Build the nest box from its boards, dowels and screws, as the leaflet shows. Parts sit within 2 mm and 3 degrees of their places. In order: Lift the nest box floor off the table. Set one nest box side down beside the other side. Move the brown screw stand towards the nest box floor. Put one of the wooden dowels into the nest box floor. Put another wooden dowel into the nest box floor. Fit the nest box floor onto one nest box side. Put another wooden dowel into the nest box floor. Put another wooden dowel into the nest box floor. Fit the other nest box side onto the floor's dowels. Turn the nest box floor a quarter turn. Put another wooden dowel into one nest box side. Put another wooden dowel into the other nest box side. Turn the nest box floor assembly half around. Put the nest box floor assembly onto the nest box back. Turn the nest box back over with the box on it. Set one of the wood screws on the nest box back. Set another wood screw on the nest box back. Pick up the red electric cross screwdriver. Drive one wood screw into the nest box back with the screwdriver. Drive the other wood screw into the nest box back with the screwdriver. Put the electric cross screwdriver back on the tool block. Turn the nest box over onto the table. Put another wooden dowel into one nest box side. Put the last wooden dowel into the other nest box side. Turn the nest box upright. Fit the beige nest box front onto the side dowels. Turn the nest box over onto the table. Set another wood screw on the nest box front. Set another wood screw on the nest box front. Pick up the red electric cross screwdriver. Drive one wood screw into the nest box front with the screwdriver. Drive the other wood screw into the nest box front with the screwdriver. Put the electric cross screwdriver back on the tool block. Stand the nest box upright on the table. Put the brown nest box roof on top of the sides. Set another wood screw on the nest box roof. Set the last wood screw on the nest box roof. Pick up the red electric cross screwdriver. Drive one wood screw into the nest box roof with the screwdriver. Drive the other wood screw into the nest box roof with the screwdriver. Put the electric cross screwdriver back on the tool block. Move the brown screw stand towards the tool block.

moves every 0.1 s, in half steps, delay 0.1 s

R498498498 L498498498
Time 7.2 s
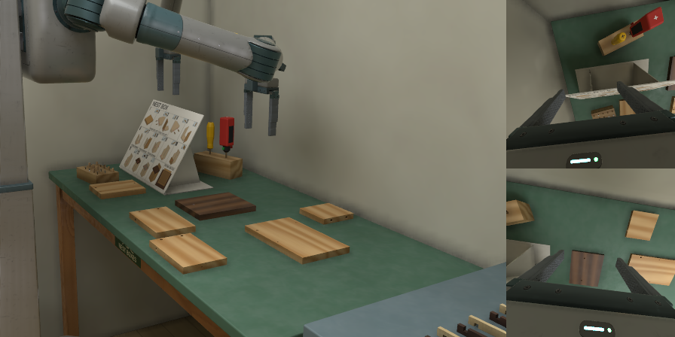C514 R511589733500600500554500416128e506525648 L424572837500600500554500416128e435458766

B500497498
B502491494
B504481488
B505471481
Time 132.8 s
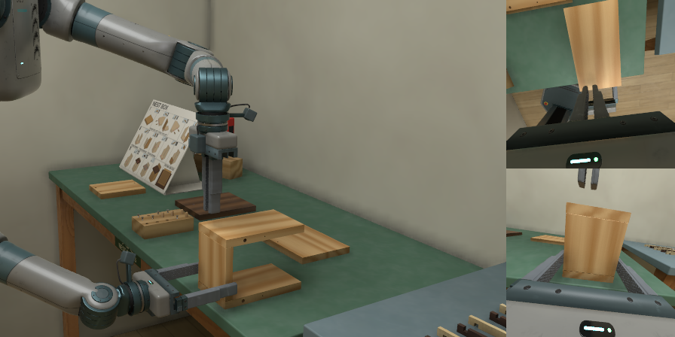C514 R489636558585499553553500415119e356600536 L481599567500600500554500416020e464529653

R496494501 L435508652
R496470501 L432518654500500502500
R496446501502500502500e477498479 L432522654
R490434502518500508500e469496472 L432528654
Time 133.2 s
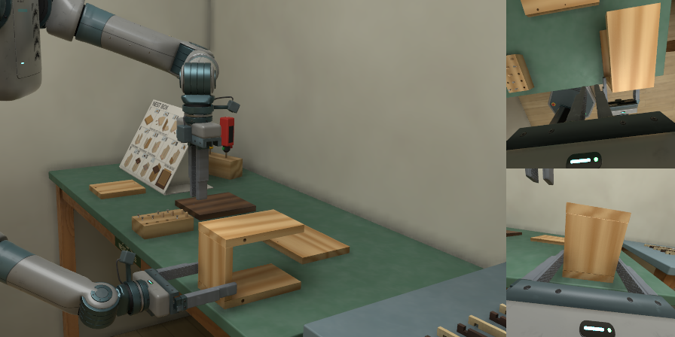C514 R489635558585501553553501415119e353600535 L472601591501600500554499416020e459531678

R480442504539500518500e468494474 L434530654
R471458506557500528500e469494482 L433534652
R467474507567498536500e467494483 L435536652
R465482508572500539500e469494482 L435540650
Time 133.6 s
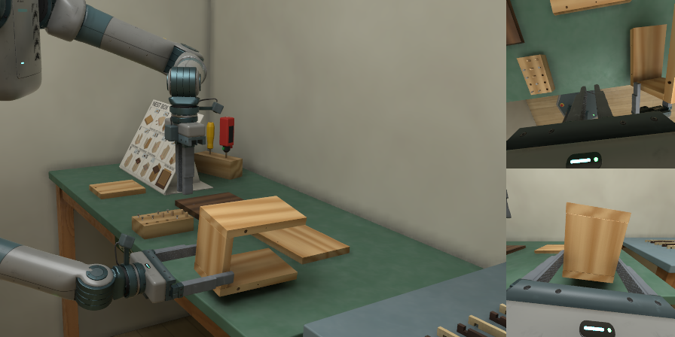C514 R486627558585501552551519416119e349599532 L463605613501600499554499416020e451533697

R464490506575498543500e471492480 L436544647
R466490503575500543500 L438550645
R466494503575498543500 L437556643
R467494499575500541500 L442566634e391490602
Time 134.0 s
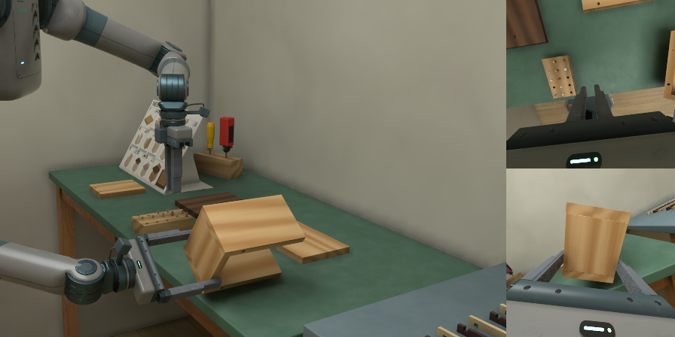C514 R481626560585501552540563433119e343598528 L453612637501600500554499416020e436533719

R467496499575498541500 L447572620
R470500494575500541500 L462576586
R472502494573498541500 L477572552
R475510491563500535500 L489552523
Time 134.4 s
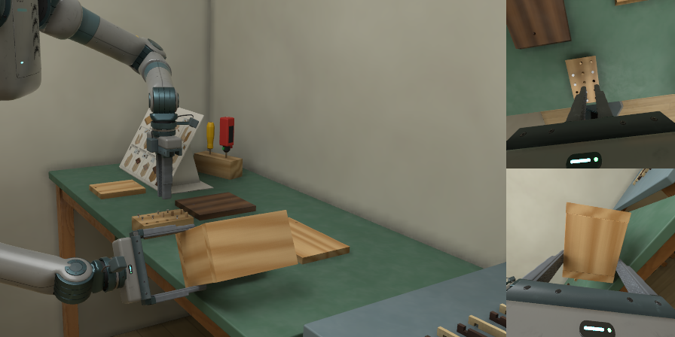C514 R476626560585501552517594471119e338596522 L444625658500600500554500416020e417532735

R482518492554500529500 L495528507
R489526494534500517500
R493532497
R496524499
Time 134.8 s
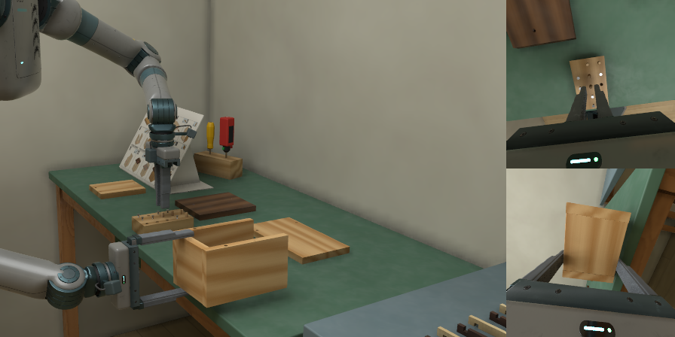C514 R473630558585501553500600498119e337596520 L443630660500600500554500416020e416534735

R498512498503500497500
hold
hold
hold
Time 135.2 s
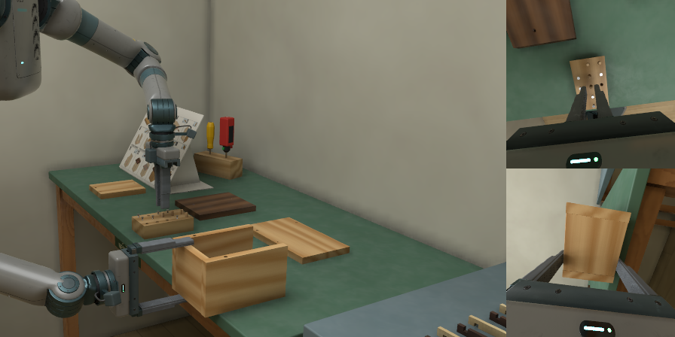C514 R473632558585501553499600500119e338596522 L443630660500600500554500416020e416534735

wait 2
L499498496
R499494496
hold
L499498496
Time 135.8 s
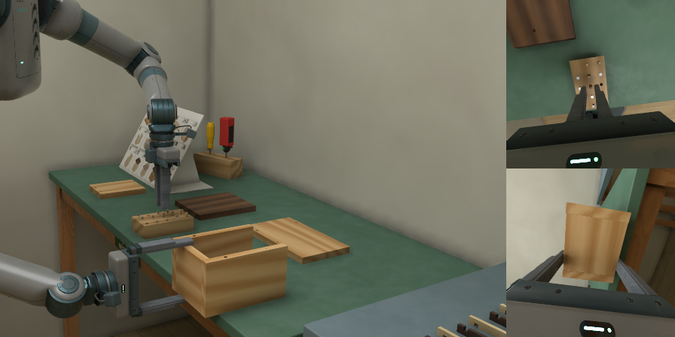C514 R473632558585501553499600500119e338596521 L443630660500600500554500416020e416534734

hold
R498496498
hold
L498500498
L496512499
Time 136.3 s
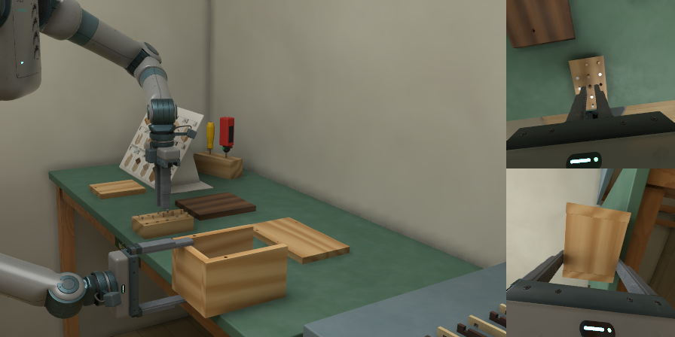C514 R473632558585501553499600500119e338596522 L444630659500600500554500416020e416534734

L496524501
L496534501
L496534501
L496524499
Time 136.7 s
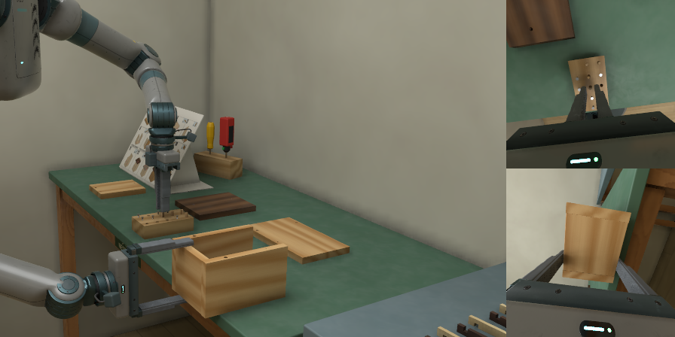C514 R473632558585501553499600500119e338596522 L443634660500600500554500416020e416537733

hold
hold
hold
L498498498500500500481
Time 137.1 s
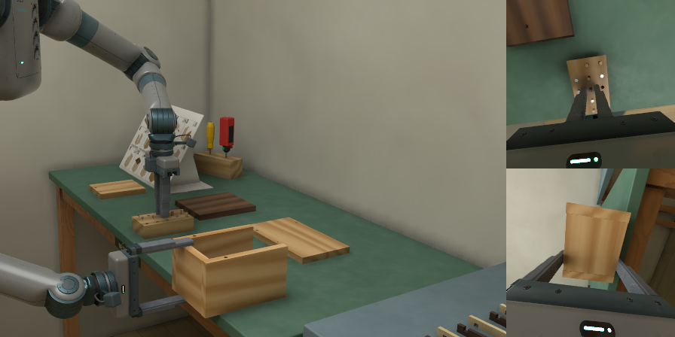C514 R473632558585501553499600500119e338596522 L443637660500600500554500416020e416537733

hold
hold
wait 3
L500472500
L501446496e510472508
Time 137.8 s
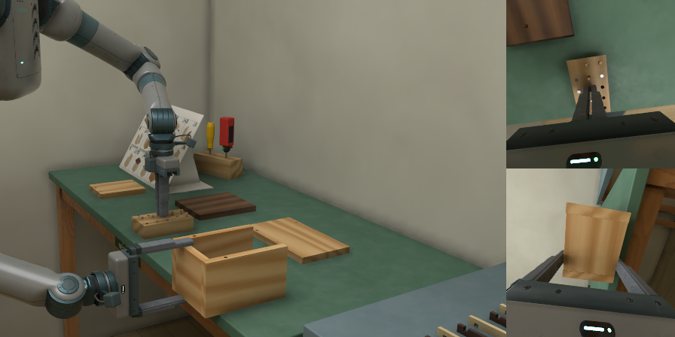C514 R473632558585501553499600500119e338596522 L443637659500600500554500416006e416537733

L506422480
L513414458
L530414422
L543418388
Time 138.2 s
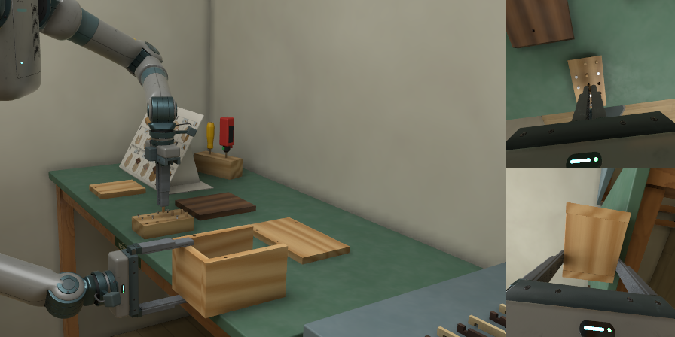C514 R473632558585501553499600500119e338596521 L444627657500600500554499416006e418533734

L554428363e616504396
L557436352e620504377
L558444348e614502368
L558448346e604500360
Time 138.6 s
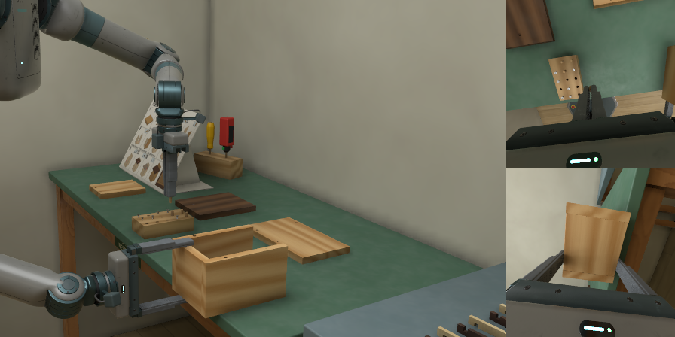C514 R473632558585501553499600500119e338596521 L453614635500600500554500416006e439534714

L558452344e595498354
L560456343e586496350
L560460343e575492348
L561462341
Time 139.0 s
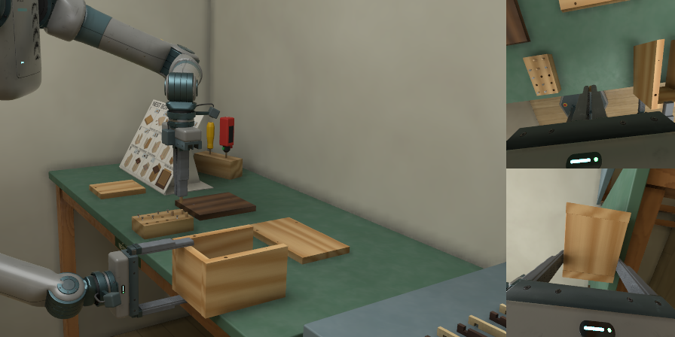C514 R473632558585501553499600500119e338596522 L462607613499600501554501416006e451533696

L559466341
L561468341
L559470341
L561474341e525476337
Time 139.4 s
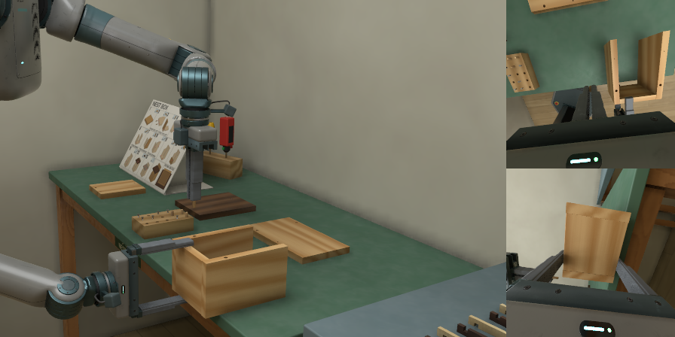C514 R473632558585501553499600500119e338596522 L472602588499600500554501416006e461532671

L561478341e515474335
L561484343e504474331
L560496345e489480328
L558508356e477484331
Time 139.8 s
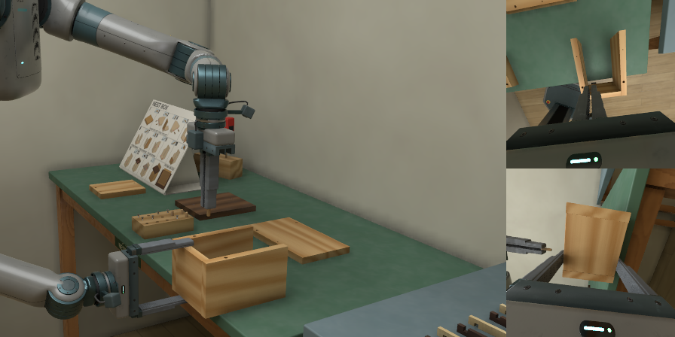C514 R473632558585501553499600500119e338596522 L484599558499600501554501416006e463527637

L545528388e470496363
L529542428
L515538466
hold
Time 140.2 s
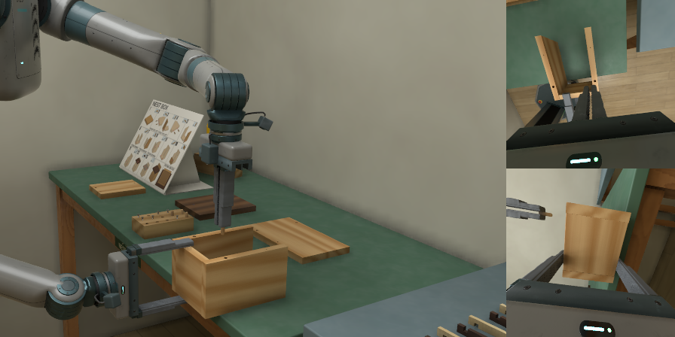C514 R473632557585500553499600500119e338596522 L491603540499600501554501416006e459527618

L502508500
hold
L498500502
hold
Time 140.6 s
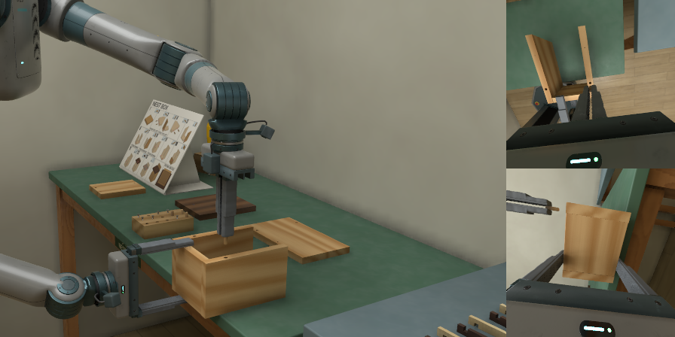C514 R473632558585501553499600500119e338596522 L492605540500600500554500416006e458528617

hold
hold
L497498507
hold
